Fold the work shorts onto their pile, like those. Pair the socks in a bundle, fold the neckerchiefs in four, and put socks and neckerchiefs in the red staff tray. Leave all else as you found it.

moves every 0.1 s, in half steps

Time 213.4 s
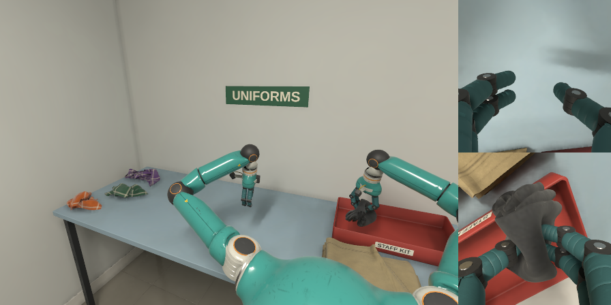C518 R629638477501597526439480577010t500484645i512512646m488511647e668603401 L518635494501597526531475592040t500529646i512472647m488472647e452610459

B501496501
B500498500
hold
hold
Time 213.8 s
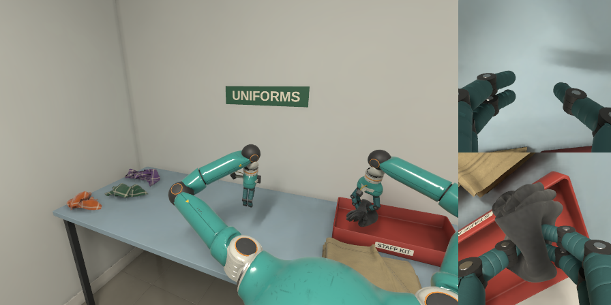C518 R630638476501597526439480577010t500484645i512512646m488511647e669603401 L518635494501597526531475592040t500529646i512472647m488472647e453610459

hold
hold
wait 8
R514500501502504501500
R533500504504510501500
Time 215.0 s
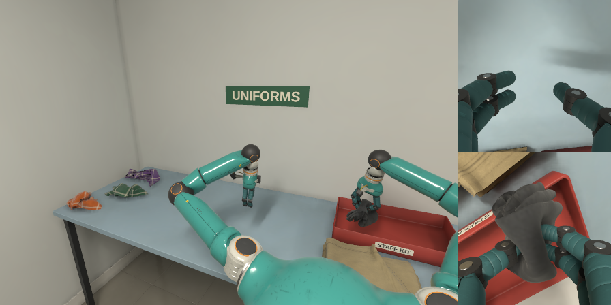C518 R631638476502597526440480577010t500484645i512512646m488511647e669603401 L518635494501597526531475592040t500529646i512472647m488472647e453610459

R553500508506518502500
R567500511507522503500
R573502511507526505500
R571502511507526505500
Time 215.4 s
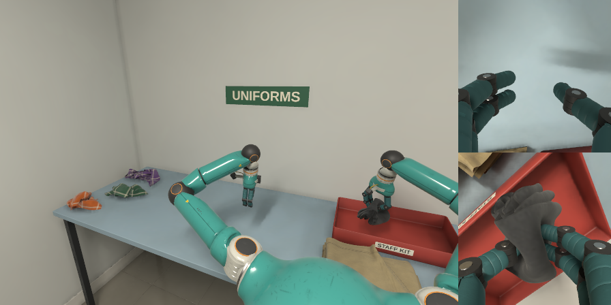C518 R644639479504595530453475585010t500484645i512512646m488511647e673605396 L518635494501597526531475592040t500529646i512472647m488472647e453610459

R571500511507526503500
R571502511509526504500e514500480
R573504511509528504500
R571502511509528504500
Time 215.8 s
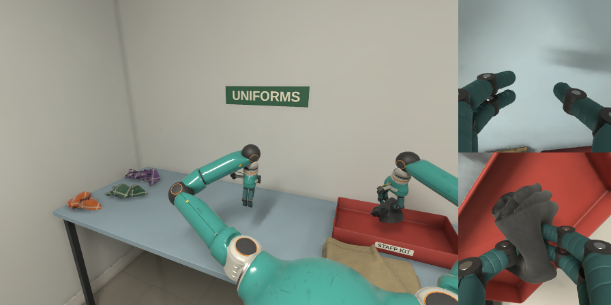C518 R658639481506594534469469590010t500484645i512512646m488511647e677606392 L518635494501597526531475592040t500529646i512472647m488472647e453610459

R570504513507528503500
R572502513509528504500
R570502513509530504500
R570504513509530504500
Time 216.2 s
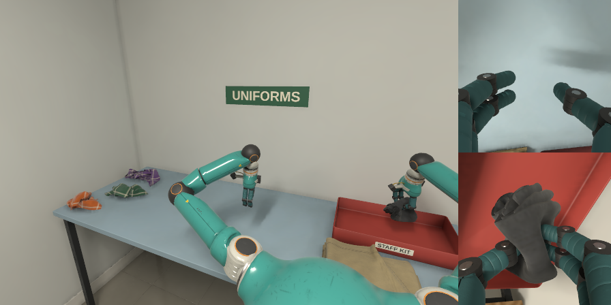C518 R676639484512591539492462592010t500484645i512512646m488511647e678608391 L518635494501597526531475592040t500529646i512472647m488472647e453610459

R570506513509530504500t500516493
R570506513509530504500
R566506513509530504500
R566508513509530504500
